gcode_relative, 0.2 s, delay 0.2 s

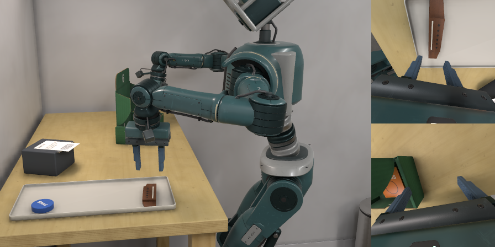R 496 -160 66, 11 21 -97, 19 -96 -19, 110. L 259 469 78, 4 -17 -98, 98 19 0, 51. Base. Camera -158 1500 512, 28 -92 -27, -96 -29 0

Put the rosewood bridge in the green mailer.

T2 G91 G1 X-1.7 Y3.6 Z-0.3 A0.1 B0.0 C0.7 S51.2
